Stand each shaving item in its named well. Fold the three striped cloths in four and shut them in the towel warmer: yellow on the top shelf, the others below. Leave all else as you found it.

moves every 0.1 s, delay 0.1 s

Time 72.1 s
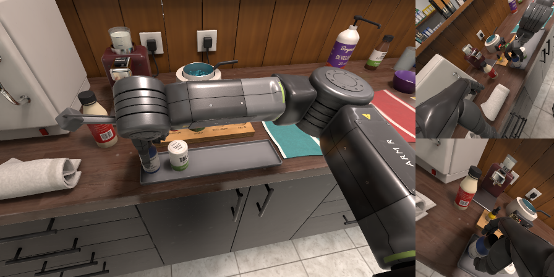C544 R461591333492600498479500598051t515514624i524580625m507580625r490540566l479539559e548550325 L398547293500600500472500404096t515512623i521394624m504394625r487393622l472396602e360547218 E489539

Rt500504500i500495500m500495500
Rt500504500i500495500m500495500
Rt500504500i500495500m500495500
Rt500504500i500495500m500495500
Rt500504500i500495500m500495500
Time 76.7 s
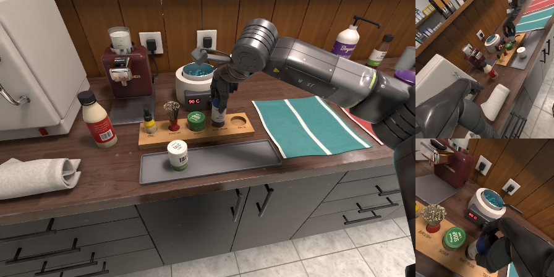C544 R505585374492600498479500598034t515521624i524569625m506571625r490543556l478542551e585553318 L398547293500600500472500404096t515512623i521394624m504394625r487393622l472396602e360547218 E489539

hold
hold
hold
R501500498
R500501498
R501503498
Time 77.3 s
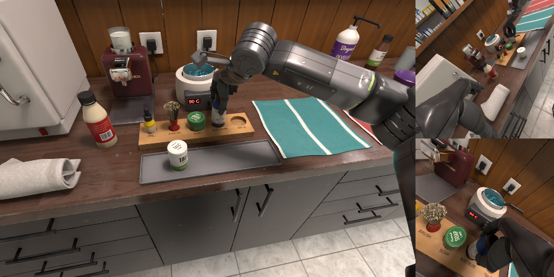C544 R505586374492600499479500598034t515521624i524569625m506571625r490543556l478542551e585554318 L398547293500600500472500404096t515512623i521394624m504394625r487393622l472396602e360547218 E489539

R501503499
R501503499
R501503499
R501503499
R502503499
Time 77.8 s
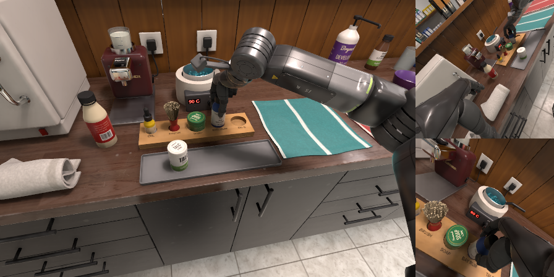C544 R505588374492600499479500598034t515521624i524569625m506571625r490543556l478542551e585555318 L398547293500600500472500404096t515512623i521394624m504394625r487393622l472396602e360547218 E489539

R501503499
R501504499
R501503499
R501503499
hold
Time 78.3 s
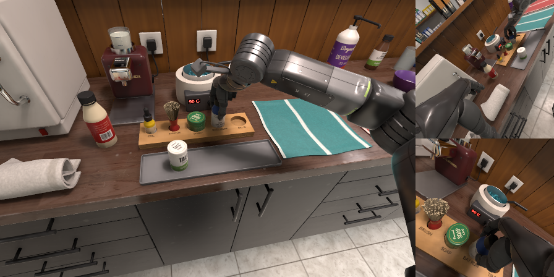C544 R505590374492600499479500598034t515521624i524569625m506571625r490543556l478542551e585556318 L398547293500600500472500404096t515512623i521394624m504394625r487393622l472396602e360547218 E489539

R502498499
hold
hold
R501499500t502517496
hold
